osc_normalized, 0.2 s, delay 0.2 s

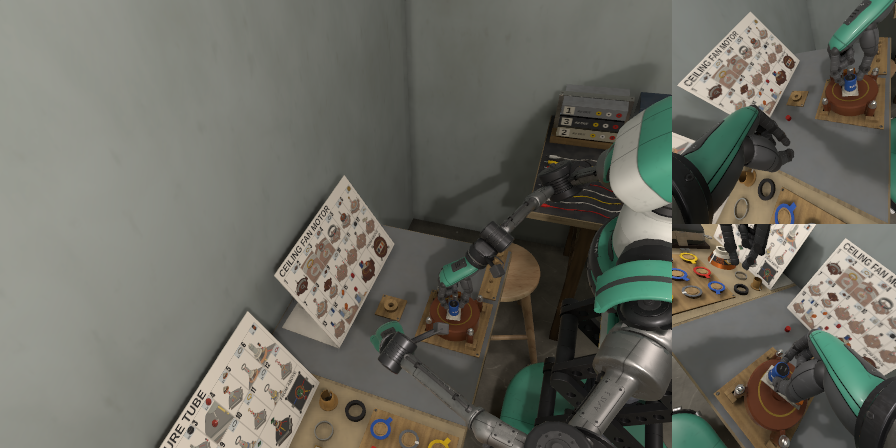R 401 44 124, -8 20 -98, 93 38 0, 11, tips 15 30 124, 15 66 125, 7 45 63, -10 42 56, -22 42 51. L 472 249 177, -14 -12 -98, -67 74 0, 0, tips 15 -37 124, 16 -57 125, 6 -44 74, -10 -40 66, -21 -39 60. Base. Camera 238 836 1235, 37 -62 -70, -91 -39 -13

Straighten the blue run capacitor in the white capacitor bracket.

[-0.002, -0.001, 0.000, -0.013, 0.005, -0.029, 1.00, 0.000, 0.000, 0.000, 0.000, 0.000, 0.000, 0.000, 0.000, 0.000, 0.000, 0.000, 0.000, 0.000, 0.000, 0.000, 0.000, 0.000, 0.000, 0.000, 0.000, 0.000, 0.99, 0.000, 0.000, 0.000, 0.000, 0.000, 0.000, 0.000, 0.000, 0.000, 0.000, 0.000, 0.000, 0.000, 0.000, 0.000, 0.000, 0.000, 0.000]
